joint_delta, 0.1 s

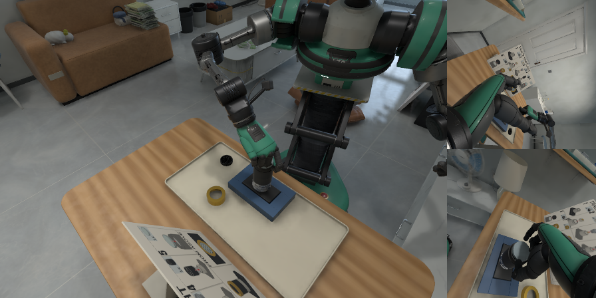R joints 82 47 -70 94 96 -64 -16, 543 -99 150, -12 8 -99, 51 86 0, 31, tips 15 17 109, 15 80 110, 6 45 62, -10 43 56, -22 42 51. L joints 15 32 24 118 97 -64 70, 495 240 334, 12 -98 17, -95 -6 32, 96, tips 15 12 123, 21 -106 124, 4 -106 125, -13 -107 122, -28 -104 102. Torso joints 205. Base. Camera 991 10 667, -62 -33 -71, -44 90 -3

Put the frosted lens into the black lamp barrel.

R497531503534471527579509t500490504i500500500m500500500r500500500l501499500 L501501499502499501502500 B500500500
